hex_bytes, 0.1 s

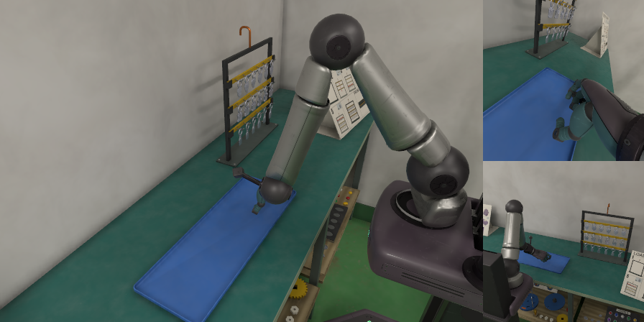R 45 661 804, -28 93 24, 36 -12 93, 28, tips 16 17 107, 16 76 108, 6 43 74, -10 41 66, -21 39 59. Base. Camera 1496, -1 54 84, 100 1 0

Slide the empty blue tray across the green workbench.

7706E07F783574B85BB7A800800800800800800800800800800800800800800800800800800
